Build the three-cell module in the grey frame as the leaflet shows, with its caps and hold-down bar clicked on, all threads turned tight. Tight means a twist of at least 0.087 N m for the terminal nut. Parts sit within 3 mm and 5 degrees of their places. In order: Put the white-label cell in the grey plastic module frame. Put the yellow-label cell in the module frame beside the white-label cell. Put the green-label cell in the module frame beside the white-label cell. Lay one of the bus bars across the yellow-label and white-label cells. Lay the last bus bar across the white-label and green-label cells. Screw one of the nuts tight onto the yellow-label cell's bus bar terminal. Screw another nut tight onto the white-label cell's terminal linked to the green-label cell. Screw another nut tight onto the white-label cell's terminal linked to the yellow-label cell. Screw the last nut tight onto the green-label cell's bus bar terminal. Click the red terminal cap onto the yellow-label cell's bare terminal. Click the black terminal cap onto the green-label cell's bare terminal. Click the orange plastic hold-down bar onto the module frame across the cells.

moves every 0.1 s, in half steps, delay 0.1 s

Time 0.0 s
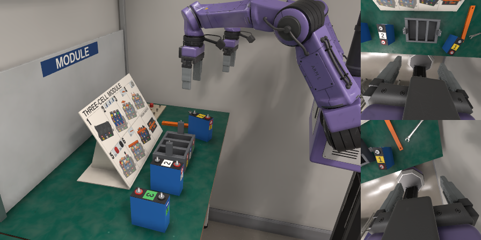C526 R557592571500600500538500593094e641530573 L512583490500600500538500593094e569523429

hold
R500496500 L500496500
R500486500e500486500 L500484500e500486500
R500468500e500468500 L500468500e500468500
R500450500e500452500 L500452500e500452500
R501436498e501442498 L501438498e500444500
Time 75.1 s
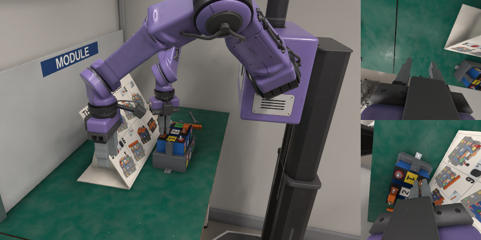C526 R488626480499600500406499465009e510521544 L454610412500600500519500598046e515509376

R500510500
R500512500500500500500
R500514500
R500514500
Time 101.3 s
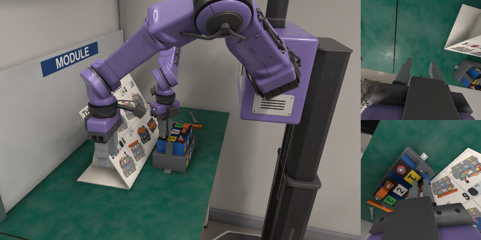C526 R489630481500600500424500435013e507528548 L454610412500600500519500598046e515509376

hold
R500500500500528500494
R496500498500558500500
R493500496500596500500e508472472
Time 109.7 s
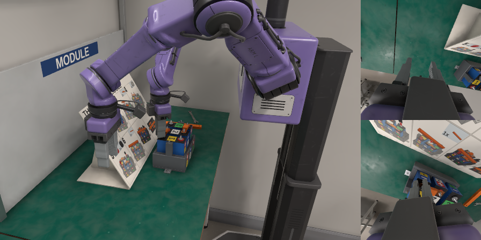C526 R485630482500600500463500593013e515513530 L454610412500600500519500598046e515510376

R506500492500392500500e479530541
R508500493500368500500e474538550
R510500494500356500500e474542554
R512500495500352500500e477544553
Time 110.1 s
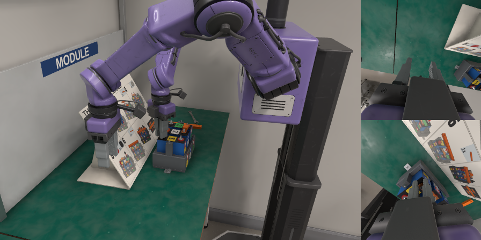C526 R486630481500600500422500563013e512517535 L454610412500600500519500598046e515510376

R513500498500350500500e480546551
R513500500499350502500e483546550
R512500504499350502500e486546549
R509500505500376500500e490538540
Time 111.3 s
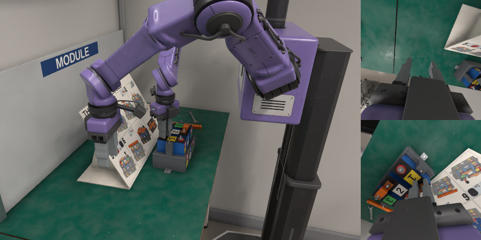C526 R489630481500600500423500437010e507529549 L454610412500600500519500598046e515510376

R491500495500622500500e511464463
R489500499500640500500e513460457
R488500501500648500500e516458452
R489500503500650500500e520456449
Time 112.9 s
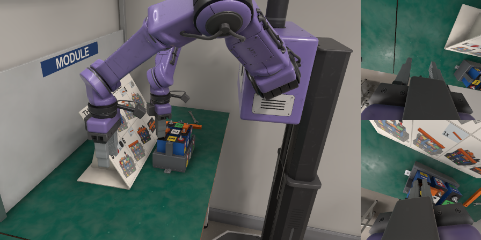C526 R485630482500600500462500593017e515513530 L454610412500600500519500598046e515509376

R507500495500378500500e477534549
R510500494500360500500e474542554
R510500494500352500500e476546555
R512500495500350500500e479546552
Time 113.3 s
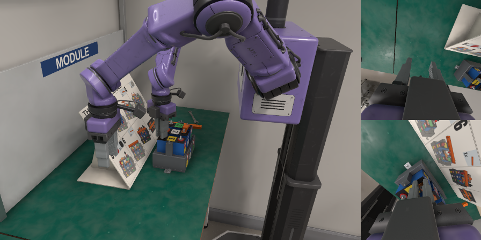C526 R486630481500600500417500555013e511518537 L454610412500600500519500598046e515509376

R513500498500350500500e481548553
R512500502500350500500
R511500506500358500500
R508502506500398500500
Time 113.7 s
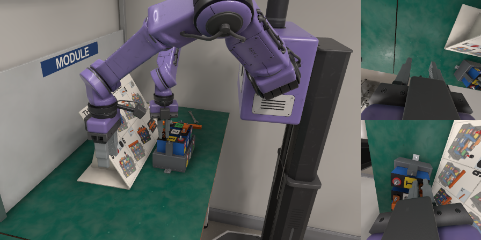C526 R488630480500600500403500475013e508525545 L454610412500600500519500598046e515509376

R505500503500442500500
hold
R500500500
hold
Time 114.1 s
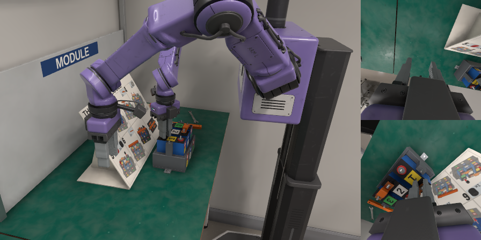C526 R489630481500600500424500435013e507529548 L455610412500600500519500598046e515509376

hold
R497500501500528500487
R496500498500558500500e504486488
R493500496500596500500
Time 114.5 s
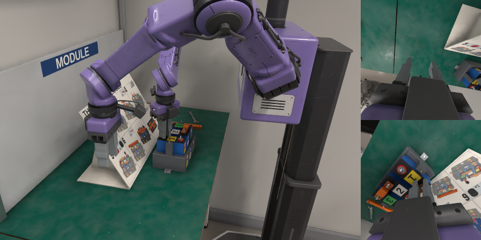C526 R489630481500600500423500437011e507529548 L454610412500600500519500598046e515509376

R490500497500622500500
R489500499500638500500e513458457
R488500501500646500500e517458455
R487500502500650500500e518460453
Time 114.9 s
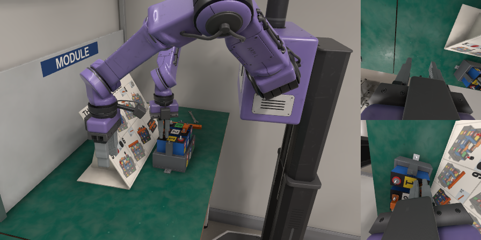C526 R488630480500600500400500491009e509523543 L454610412500600500519500598046e515509376

R488500505500646500500
R493500505500620500500
R495500504500590500500
R500500500500500500500
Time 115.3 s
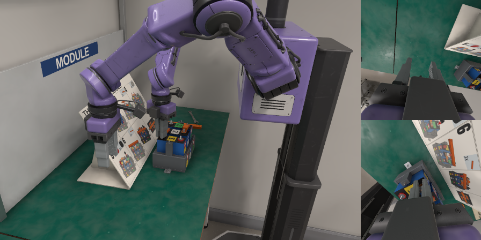C526 R486630481500600500423500564009e512517536 L454610412500600500519500598046e515509376

hold
hold
hold
hold
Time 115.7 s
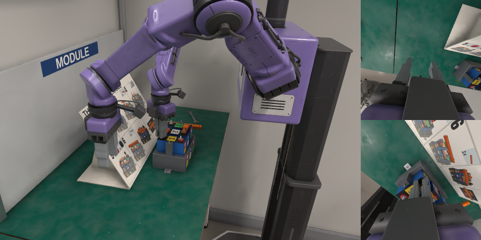C526 R486630481500600500424500565009e512517535 L454610412500600500519500598046e515509376

R500500500500498500510
R500500500500500500505
R500498500
R500488500
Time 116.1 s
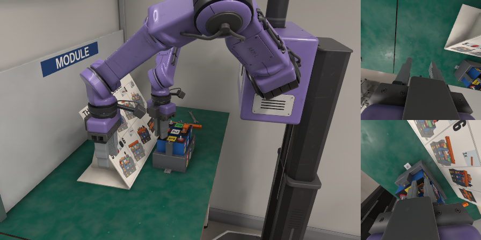C526 R486630481500600500423500564014e512517535 L454610412500600500519500598046e515509376

R501478503
R501466523
R505460550e518470552
R506466591500502500500e524466583
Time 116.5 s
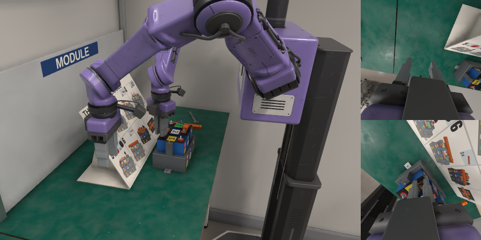C526 R486627482500600500423500564014e513515536 L454610412500600500519500598046e515509376

R506480627e529470601
R506496652500504500500e534478612
R505508663e538488617
R505516667501504498500e541498616
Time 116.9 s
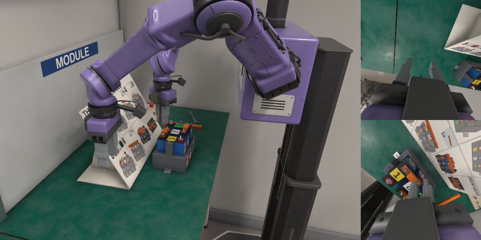C526 R486623499500600500424500565014e517510551 L454610412500600500519500598046e515509376

R502522668e544508614
R498528668501504498500e546516610
R495532669e548526606
R491536669502504501500e547534599
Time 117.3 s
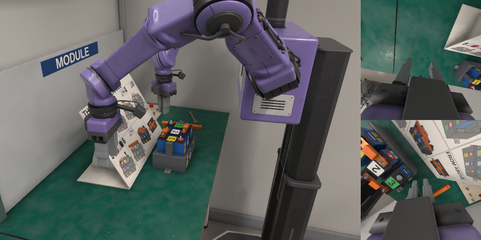C526 R486626526500600499425501567014e524510570 L454610412500600500519500598046e515510376

R486540669e547542592
R478544667502504501500e542550583
R471548663e536558573
R461552658503504499500e523566559
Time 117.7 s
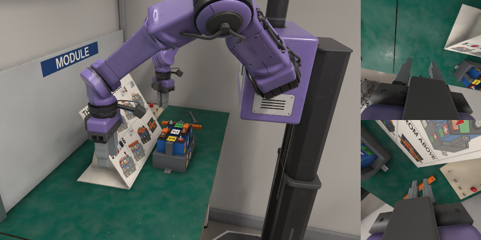C526 R484632552500600499427501568014e532517586 L454610412500600500519500598046e515509376

R451556646
R443554622
R441548591
R447536558
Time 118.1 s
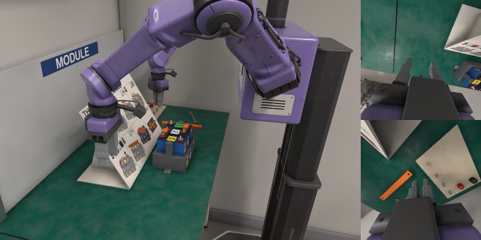C526 R477641576500600499428501569014e534528595 L455610412500600500519500598046e515509376

R458524532
R474512516
hold
hold
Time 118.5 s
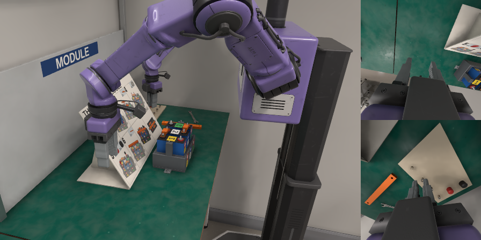C526 R469646583501600500428500569014e530534594 L454610412500600500519500598046e515509376

hold
hold
R500506500500502500509
R502512501
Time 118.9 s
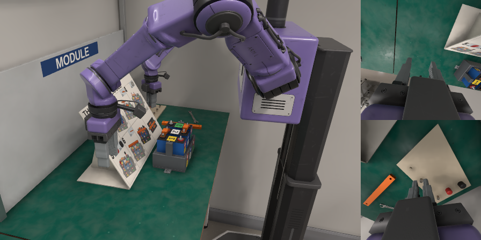C526 R469646584500600500428500569014e530534594 L454610412500600500519500598046e515509376

R504526502
R505536503499502502500
R505542503
R503542504
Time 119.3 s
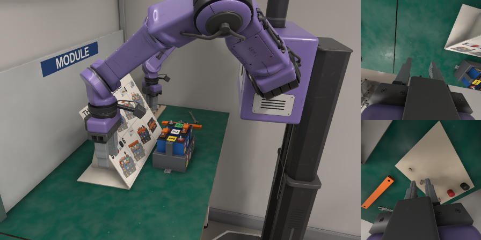C526 R470650584500600500429500570023e529536593 L454610412500600500519500598046e515509376

R502534501
R500524500
R500514500
hold
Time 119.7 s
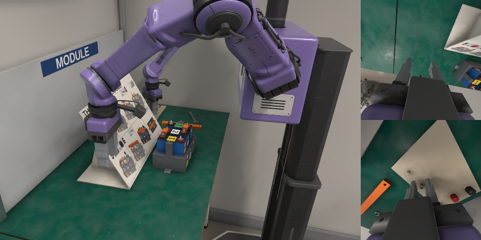C526 R470655584500600500429500570023e527539593 L454610412500600500519500598046e515509376

hold
hold
R500500500500500500485
hold
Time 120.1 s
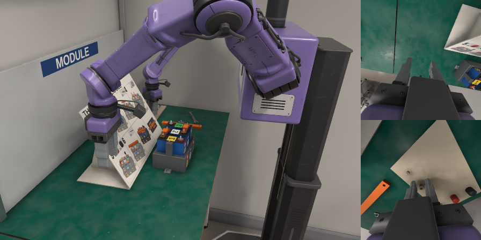C526 R470656584499600500429500570020e527540593 L454610412500600500519500598046e515509376

hold
hold
R500498500500500500497
R501490498500500500505
